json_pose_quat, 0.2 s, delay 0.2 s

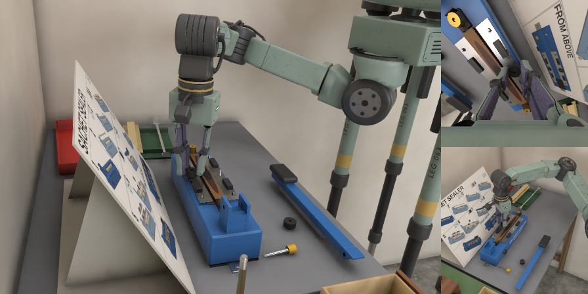R 674 -13 855, 0 -1 -100, 74 -67 0, 22. Base. Camera 986 619 1201, -47 -79 -40, -87 48 7
{"arm": {"position": [0.674, -0.013, 0.855], "rotation": [0.002, 0.915, 0.405, -0.003], "gripper": 0.022}, "base": [0.000, 0.000, 0.000]}

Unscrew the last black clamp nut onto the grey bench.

{"arm": {"rotation": [-0.002, 0.622, 0.783, -0.001], "gripper": 0.013}}
